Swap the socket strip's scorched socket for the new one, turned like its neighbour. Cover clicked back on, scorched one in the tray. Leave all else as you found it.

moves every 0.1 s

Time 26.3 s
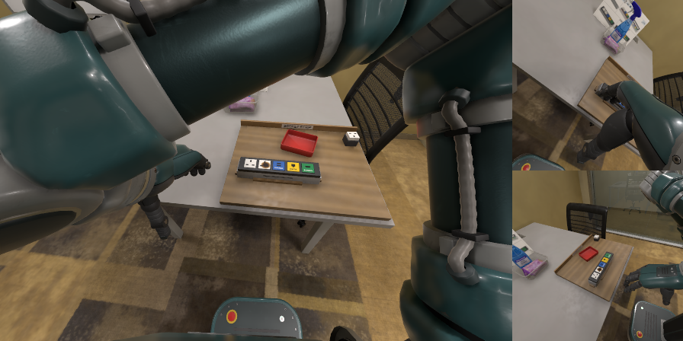C550 R465563289499600500504500600096t515488623i521606624m504606625r487607622l472604602e539501297

R499500499
hold
Ri501500500r500489501l500498501
Ri502500500m501500500r500458494l502476507
Ri502500500m502500500r502437467l506446496
Rm502500500r503450448l507439468
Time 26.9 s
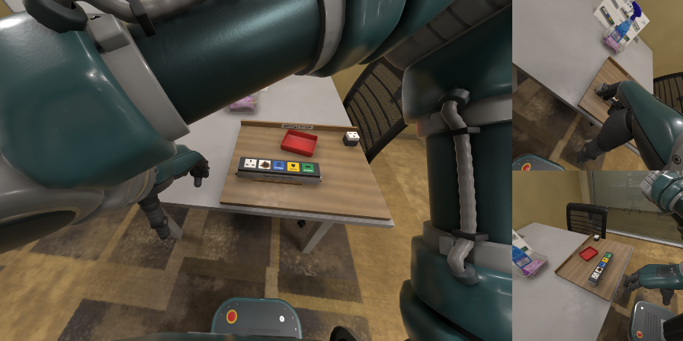C550 R465563289499600500504500600096t515488623i523605624m505606625r488562613l474576609e539501297

Rr502477457l505462455
Rl501489465
Rl500500486
R500500499i501498501r500501495l500501494
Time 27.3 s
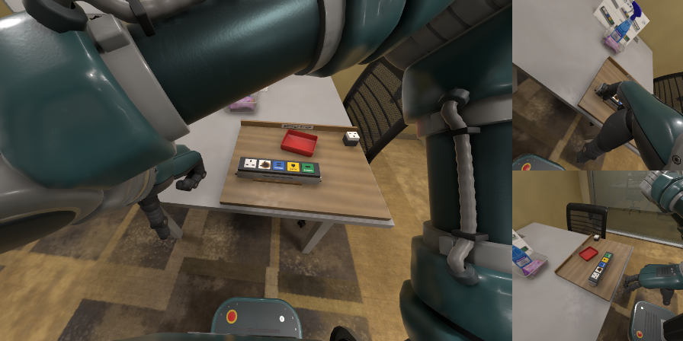C550 R465563289499600500504500600096t515488623i523606624m506606625r490539570l478538563e539501297

R505503505t500506501i500491501m500494500e509496497
R513508514t500511501i500486501m500488500e520494495
R523513525500501500500t500508501m500488500e530503500
R531517534500502500500t500506500i500497500m500495500
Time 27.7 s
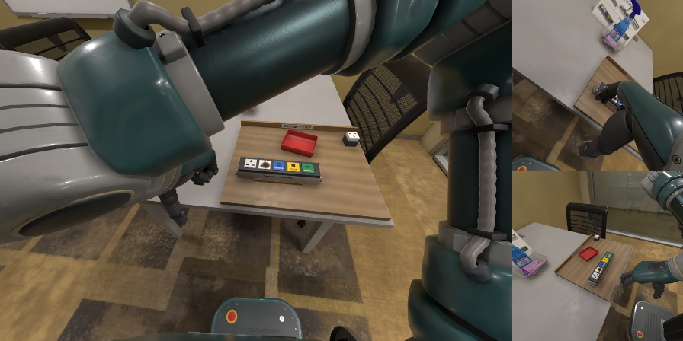C550 R470566295500600500505500600082t515497624i523592626m506596625r490540566l478539560e547501296

R535519539t500502500
R536520539500502500500t500512501i500495500m500496500r500500498l501500498
R535520539t500503500i500499500m500497500r500500499l501500500
R535520539t500511500i500497500m500495500r500500499l500500499
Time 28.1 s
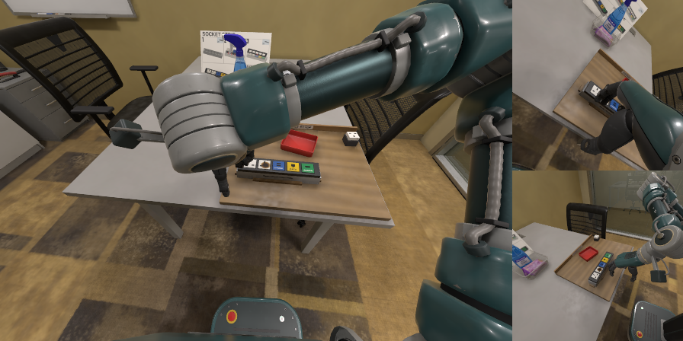C550 R486575312499600499507501600070t515505625i523589626m506592625r490540565l479539559e565511299

R535520539501502500500t500497500i500502500m501500500r500500501l500500501
R535520540m500501500
R535520540501502499500
R535520540500502499500
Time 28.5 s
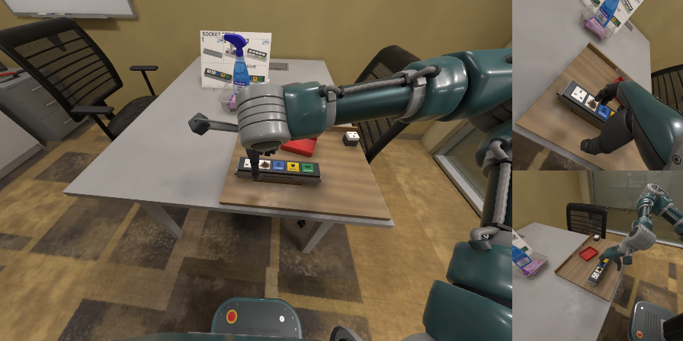C550 R499582327500600500509500600073t515503625i523591626m506592625r490540566l479539560e582522297

R534521538500502500500
R532524536
R525525528501501500500
R515525517
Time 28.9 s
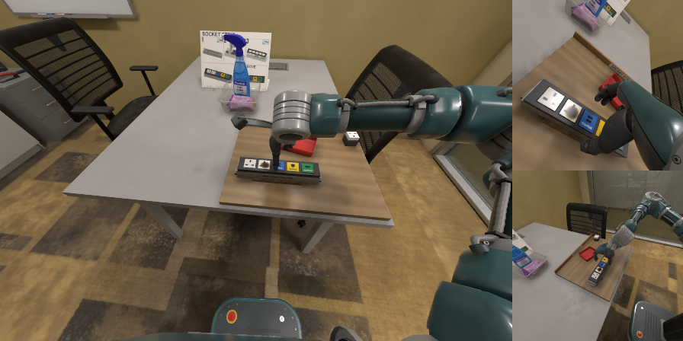C550 R515594345500600499511501599074t515502625i523591626m506592625r490540566l479539560e591532294

R506518508501501500500
hold
R499501499
hold
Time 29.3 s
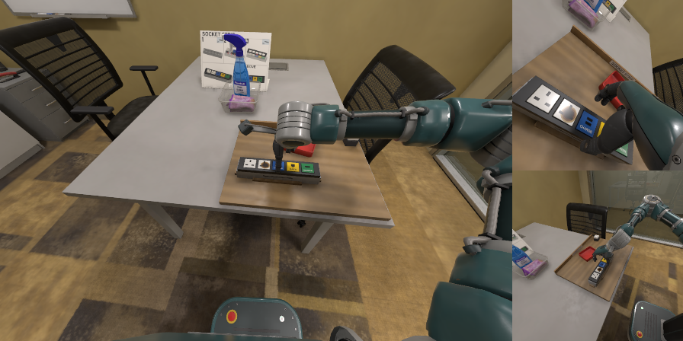C550 R517599347500600500512500599074t515502625i523591626m506592625r490540566l479539560e592535294

hold
hold
R498499499
hold
R498498499
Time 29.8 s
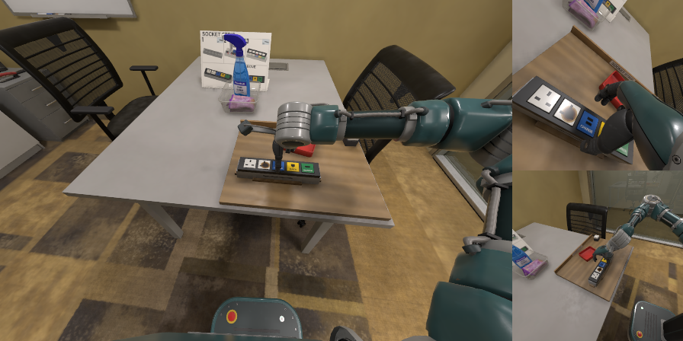C550 R517599347500600500512500599074t515502625i523591626m506592625r490540566l479539560e592535295

hold
hold
R499502499
R500511497e501503500
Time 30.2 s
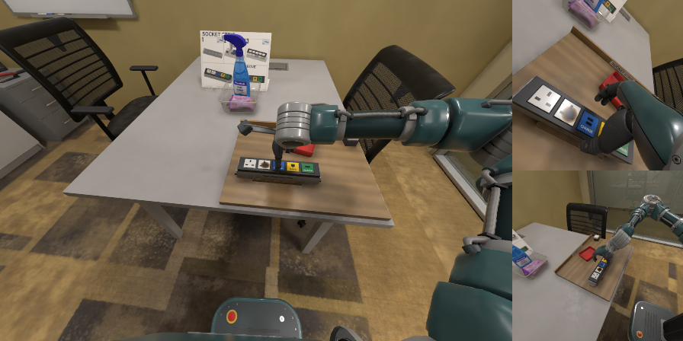C550 R517599347500600500512500599074t515502625i523591626m506592625r490540566l479539560e592535295

R501519496e501507501
R501520497e503509501
R500516499
R500509499
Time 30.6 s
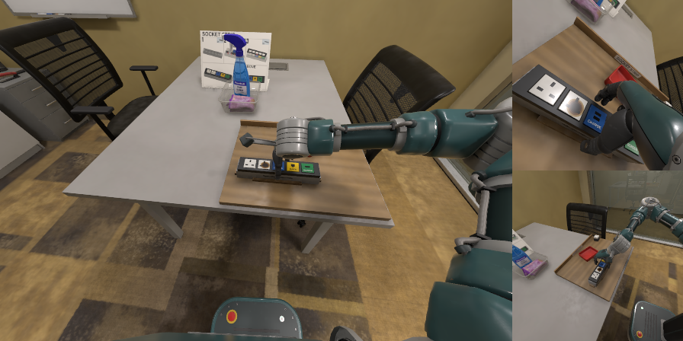C550 R517607346500600500512500599074t515502625i523591626m506592625r490540566l479539560e592538295

hold
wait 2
Ri500499500m500497500
Rt500502500i500496500m500495500
Rm500495500
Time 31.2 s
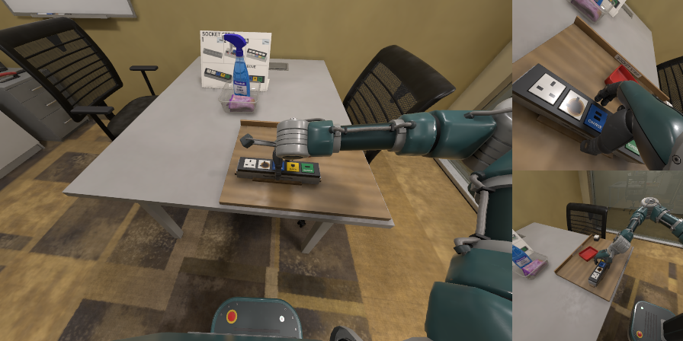C550 R517607346500600500512500599072t515502625i523590626m506589625r490540566l479539560e592539295

Ri500496500m500495500
Rt500502500i500496500m500495500
Rm500495500
Rt500502500i500496500m500495500
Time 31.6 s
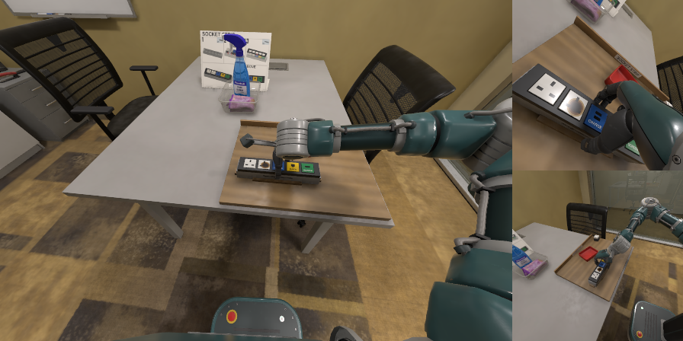C550 R517607346500600500512500599063t515505625i523584626m506583625r490540566l479539560e592539295

Rt500502500i500496500m501500500
R499500499500499500500t500502500i500496500
Rt500502500i500501500m500501500
Rt500503500i500501500
hold
Rt500503500i500501500
Rt500503500
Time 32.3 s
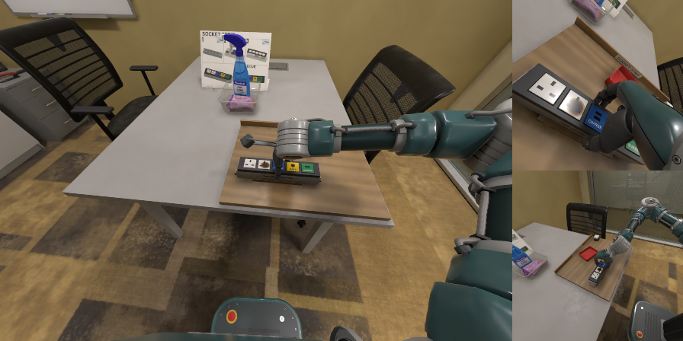C550 R517607346500600500511500599059t515510625i523584626m506584626r490540566l479539560e592539295

hold
Rt500503500
Rt500503500
Rt500503500
Rt500499500
Rt500509499i500495500m500494499r500500499l500500499
Rt501520497i499490499m500489498r500500497l501500497
Rt502529494i499486499m500485497
R499499499r500500497l501501497
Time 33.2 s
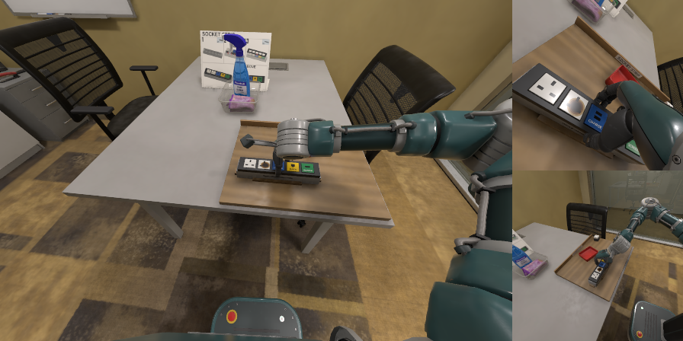C550 R517607346500600500511500599052t515514625i523582626m506582625r490540563l479539557e592539295

R499496499t502530493i499485498m499484496r500500497l501500497
R499492500t502529493l500500498
R499486500r500500497l500500498
R499483499l500500498
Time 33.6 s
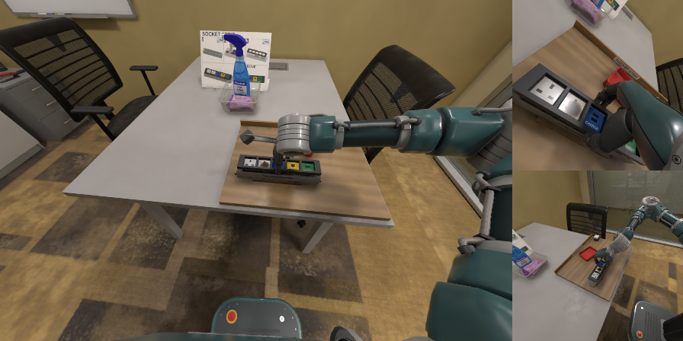C550 R517603346500600500511500599052t515515624i523582625m506582625r490540560l479540554e592538295

R499490499r500501497l500501498
R499496499
R499499499
Rr500501498l500501498
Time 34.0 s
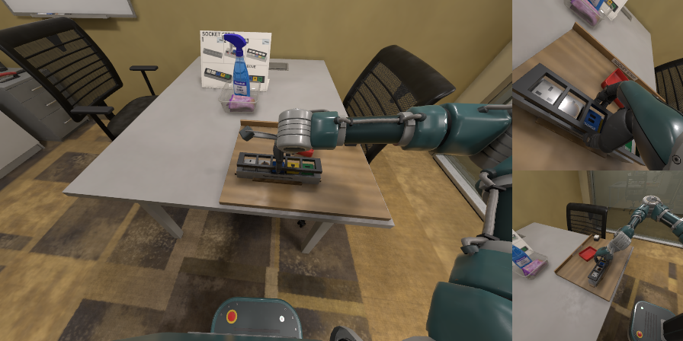C550 R517602346500600500511500599052t515515624i523582625m506582625r490541558l478540553e593537294

R499498498
R498492492
R497487482r499502499
R496489468e503492494
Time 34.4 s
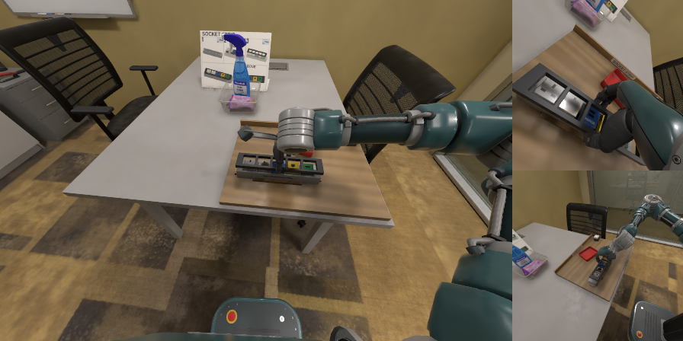C550 R517598341500600500511500599052t515515624i523582625m506582625r490542556l478541551e593535293

R495497457e503493495
R495507454e501498498
R495516458
R496527472
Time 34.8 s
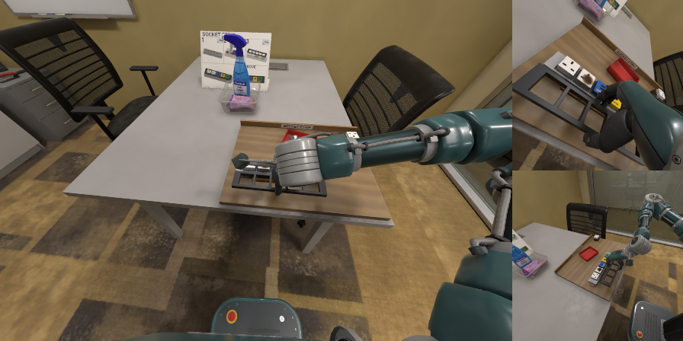C550 R515603323499600500511500599052t515515624i523582625m506582625r490543556l478541551e594534293

R497534488
R499530496
R499520499e497510504
R499513499
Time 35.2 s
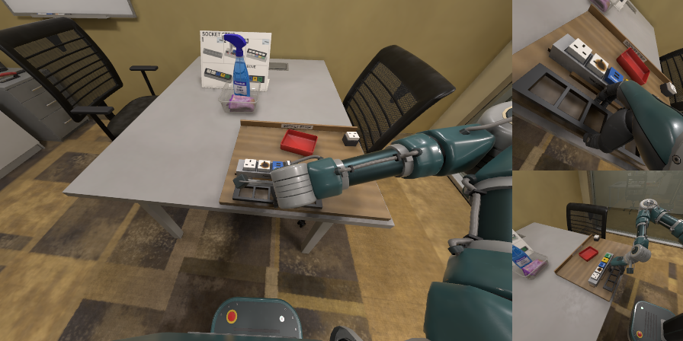C550 R514614322500600500511500599052t515515624i523582625m506582625r490543556l478541551e592541296

R499509499
hold
hold
R499500499t500523496i500489499m500489498
R499499499t500508500i500496500m500496500
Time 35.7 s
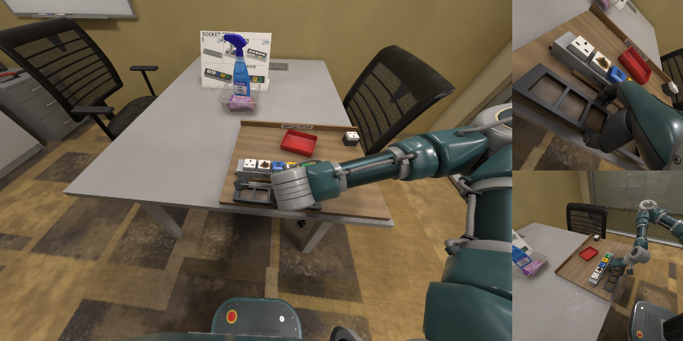C550 R514616322499600500511500599052t515514624i523581625m506581625r490543556l478541551e592542297

Rt500499500i500501500m500501500
Rm500501500
R499499500t501499500i500502500m500502500
R499497500t500499500i500503500m500503500
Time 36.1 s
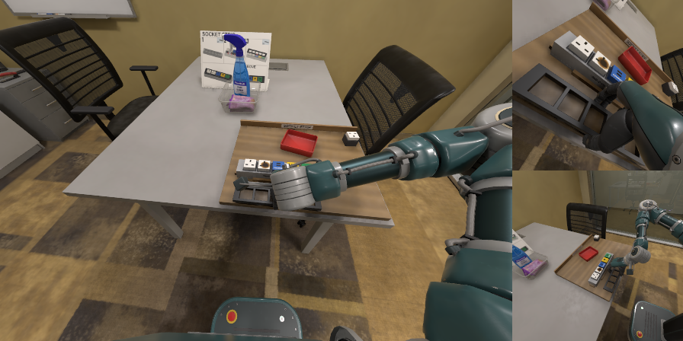C550 R514615322500600500511500599056t515512625i523583625m506583625r490543556l478541551e592542297

R499486499t500494500i500506500m500506500r500499501l500499501
R499472499t500493500i500506500m500506500r500499502l501498503
R498461503t500495500i500503500m500503500r500498506l501498505e503476491
R496457509i501500500r500499504
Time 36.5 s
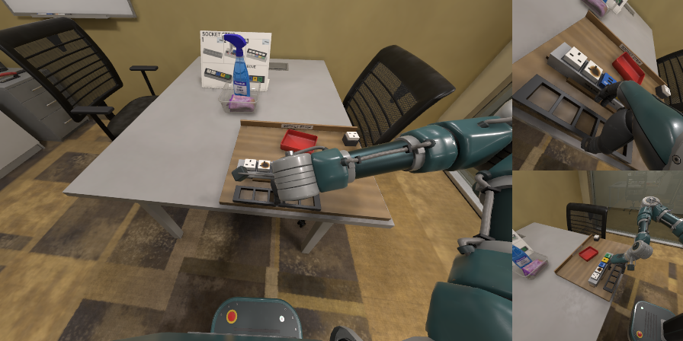C550 R514605322499600500511500599069t515505625i523589625m506589625r490541559l478539554e593536294

R490469525i500499500m500499500r500499507
R484486540i500499500l500500502
R481497548r500499503e479500515
R482502546t500501500r500500502l500500502e479502515
